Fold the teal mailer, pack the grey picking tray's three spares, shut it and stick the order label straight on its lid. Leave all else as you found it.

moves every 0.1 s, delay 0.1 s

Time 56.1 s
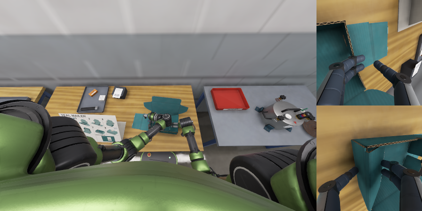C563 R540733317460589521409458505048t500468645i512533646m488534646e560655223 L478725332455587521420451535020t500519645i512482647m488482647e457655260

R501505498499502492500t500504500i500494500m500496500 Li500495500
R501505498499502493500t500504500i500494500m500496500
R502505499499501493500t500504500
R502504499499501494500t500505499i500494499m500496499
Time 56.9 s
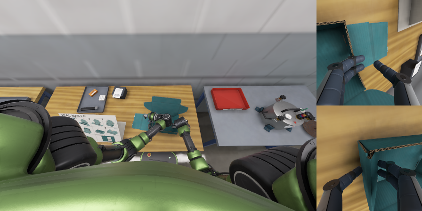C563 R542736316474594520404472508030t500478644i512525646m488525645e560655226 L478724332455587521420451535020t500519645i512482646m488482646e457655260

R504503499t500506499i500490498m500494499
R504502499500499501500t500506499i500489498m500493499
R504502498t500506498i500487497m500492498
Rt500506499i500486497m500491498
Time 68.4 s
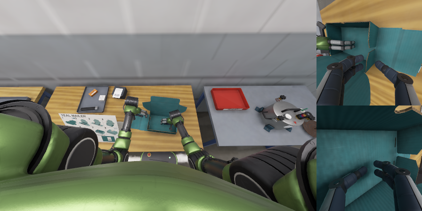C563 R515741326442581508420441510014t500487643i512518647m488518647e555655246 L471713334550587493414550512026t500522646i512479647m488480647e448656250

R526505498t500482505 L505519499
R535504498t500480506 L506523499
R542504497t500478506 L507524499
R546504496t500477506 L507523499
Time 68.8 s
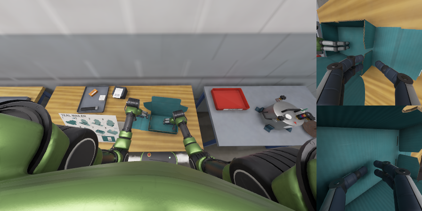C563 R524741327441581508420441510014t500487644i512518647m488518647e557656244 L473720334550586493414550511026t500522646i512479647m488480647e449656250

R549505495t500476505 L507523498
R551506495t500475505 L507524498
R549506495t500474505 L507524499
R544506495t500473505 L506524499
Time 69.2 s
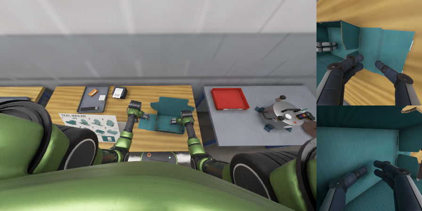C563 R539741326441581508420441510015t500486644i512518647m488518647e558656243 L475728333550586493414550511026t500522646i512479647m488480647e449656252

R533506496t500472505 L505520499
R520506496t500471505
R510506496499500500500t500470505
Rt500469505
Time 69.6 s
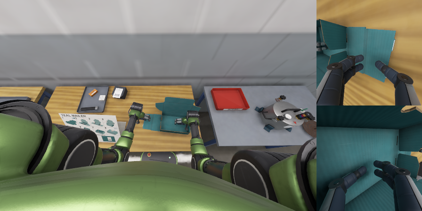C563 R547740326442581508420441510016t500485644i512518647m488518647e558656243 L476734333550586493414550511026t500522646i512479647m488480647e449656253

Rt500469504 L501500500
Rt500468504
Rt500467504 L500501500
Rt500466504 L492509499
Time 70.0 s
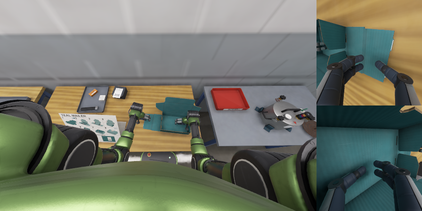C563 R548740326441581508420441510017t500484644i512518647m488518647e559656243 L476734333550586493414550512026t500522646i512479647m488480647e449656253

Rt500466504 L483518497500499500500
Rt500465504 L479521497
Rt500464504 L482519497
L489511499
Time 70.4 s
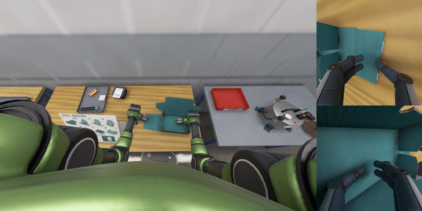C563 R547740326441580508420441510017t500484644i512518647m488518647e559656243 L470740333550586494415551511026t500522646i512479647m488480647e449656253

L495505499
hold
Lt500505502
Lt500506502
Lt500507502
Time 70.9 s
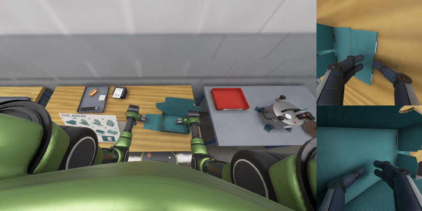C563 R547740326441580508420441510017t500484644i512518647m488518647e559656243 L468741333550586494414551511022t500518644i512479647m488480647e449656253

L504501499t500508502
L509501498t500509502
L514500498t500509502
L517501497t500509502
L516501497
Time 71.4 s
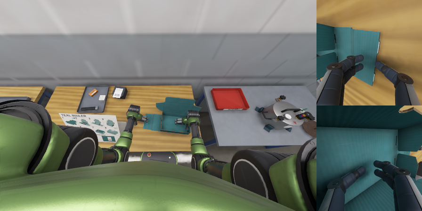C563 R548740326441580508420441510018t500483644i512518647m488518647e559656243 L471740333550587494414550511026t500522645i512479647m488480647e449656253

hold
L508500498
L507497498t500502502
L507490498t500501502
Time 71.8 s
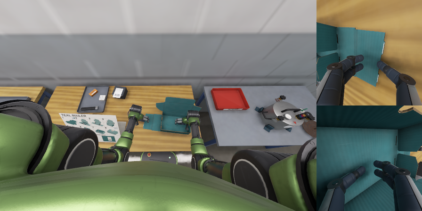C563 R548740326441581508420441510018t500483644i512518647m488518647e559656243 L473739332549587494414549511031t500528646i512479647m488480647e449656253

L508481498t500499501
R503508496 L510474499t500496500
L513471498t500493499
L517472498t500491498
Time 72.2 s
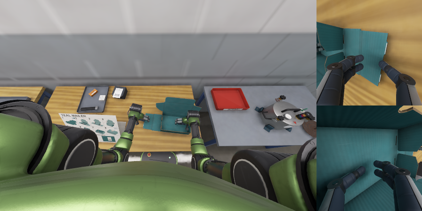C563 R548740326441581508420441510018t500483645i512518647m488518647e559656243 L475732332549587494414550511035t500531648i512479647m488480647e449656250

L522474498t500489498
L526478497t500487497
L530483497t500487497
L519487498t500487497
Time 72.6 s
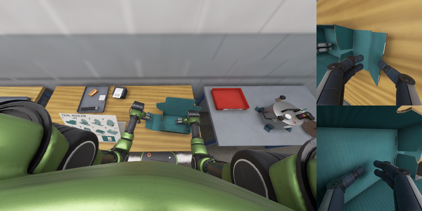C563 R548740327442581508420441510020t500481645i512518647m488518647e559656243 L481724331549587494413549511029t500525646i512479647m488480647e449656250

L495491501499500496500t500489498
L471499504499500493500t500495499
L457509505499500489500t500503501
L460523504498500487500t500506501
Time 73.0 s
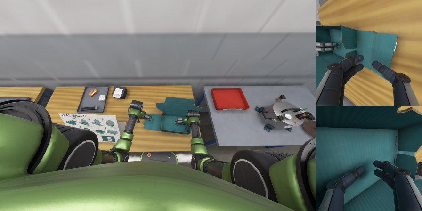C563 R548740326441581508420441510019t500482645i512518647m488518647e558656243 L475723332554584493417555510020t500516644i512479647m488480647e448656249

Rt500467504 L470534503499500488500t500506501
L489536502499500492500
L511530500
L527515498500500499500
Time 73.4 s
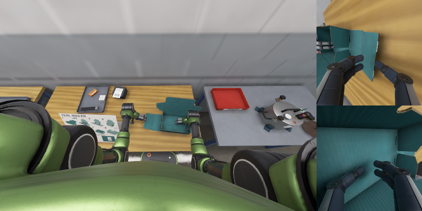C563 R548740326442581508420441510019t500482645i512518647m488518647e559656243 L469734332564577492424564509025t500522645i512479647m488480647e449656253

L534497496
L534481496
L535472495t500496500
Rt500471504 L537469495t500492500
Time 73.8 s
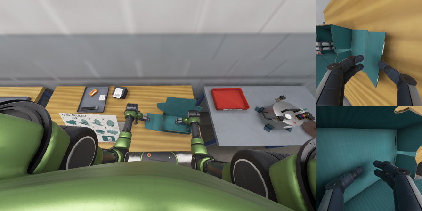C562 R549739327443581508419442510023t500478645i512518647m488518647e559656243 L478729332562578493423563510033t500529646i512479647m488480647e449656251

L539468495t500490500
Rt500473504 L540470494t500492500
Rt500474504 L540470495
L540470495t500498500
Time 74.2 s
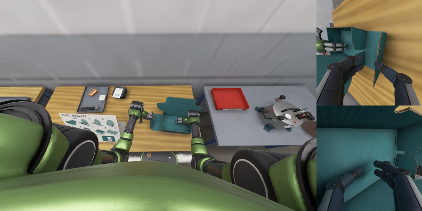C563 R548739326442581508419442510021t500480645i512518647m488518647e558656243 L489718330563577492423563510023t500519645i512479647m488480647e447656249

Rt500473504 L542472495t500499500
L546476494t500500501
L550481494
L544487495t500501500
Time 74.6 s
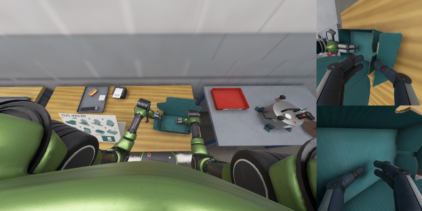C563 R549739327442581508419442510021t500480645i512518647m488518647e558656243 L504710328563577492424564510024t500520646i512479647m488480647e448656252

Rt500474504 L528493497
hold
hold
Lt500500499
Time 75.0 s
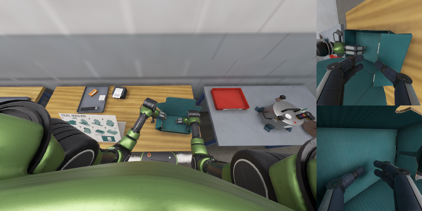C563 R548739326442581508419442510021t500480645i512518647m488518647e558656243 L511708327563577492424564510025t500521646i512479647m488480647e449656254

Rt500475505 Lt500501499
hold
hold
L501501501
L501501502
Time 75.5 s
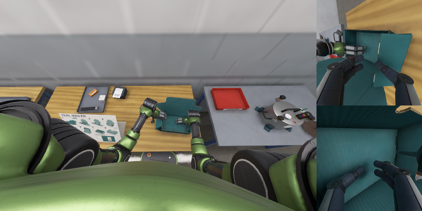C563 R548739327442581508419442510020t500481645i512518647m488518647e558656243 L511708327564577492424564510026t500522645i512479647m488480647e449656254

Lt500501501
hold
hold
hold
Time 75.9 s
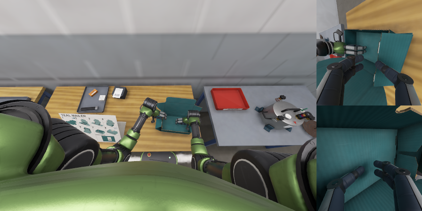C563 R548739327442581508419442510020t500481645i512518647m488518647e558656243 L511708328564577492424564510026t500522645i512479647m488480647e449656254

L479502498503500499500t500503501i500497500m500497500
L458503496505500499500t500504501i500496500m500496500
L441505495507500499500t500507500i500495499m500494499
L436507496507500499500t500505500i500498500m500497500
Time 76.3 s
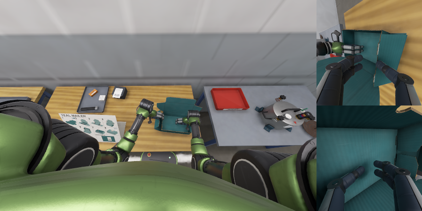C563 R548739326442581508419442510020t500481645i512518647m488518647e558656243 L500709327564576495425564512033t500526646i512476647m488476647e446656247

L435510499507500498500t500508500i500495500m500495500
L435512502506500498500t500506499m500496500
L437516505506500498500t500505500i500493500m500494500
L439521507505500498500t500501500i500496500
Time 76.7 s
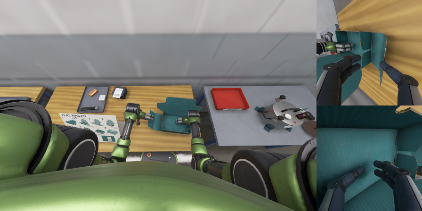C562 R549739327442581508419442510020t500481646i512518647m488518647e558656243 L479712327567575501427566517046t500534646i512471647m488471647e447655239

Rt500474504 L450533506505500498500t500503500i500494500m500493500
L463543505504500497500m500495500
L483549503502500497500t500504500i500495500m500495500
L500545501501500497500i500496500
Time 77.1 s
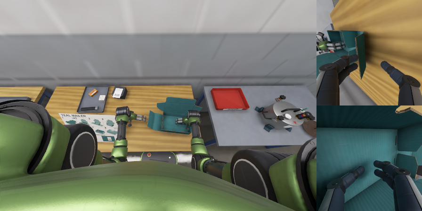C562 R549739327442581508419442510020t500481646i512518647m488518647e558656243 L466725329570572504429568521054t500537646i512465647m488465647e450655240

L520522499t500503500i500496500m500497500
L534497497500500499500t500503500i500496500m500496500
L543480496500500498500t500503500
L547474495t500504500i500496500m500496500
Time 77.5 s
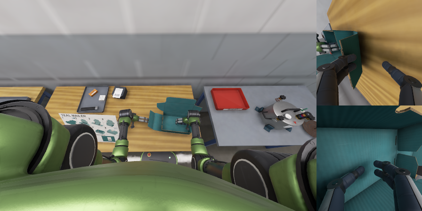C563 R549739326442581508419442510020t500481646i512518647m488518647e558656243 L474728328571570504431569521061t500540646i512461647m488461647e448655239

L550477495500501496500i500496500m500496500
L552481495499501496500t500504500i500496500m500495500
L554489494499501495500i500496500m500495500
L556496494499501495500t500504500i500495500m500496500
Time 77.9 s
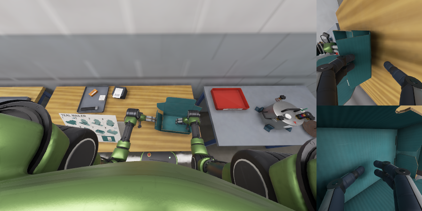C562 R549739327442581508419442510020t500481646i512518647m488518647e558656243 L491721327574567503434572521069t500544646i512459647m488457647e445655238

L556506494499501495500i500494500
L553512495t500501500m500499500
L541516496501499505500
L526517497502498513500t500497500i500502500m500503500
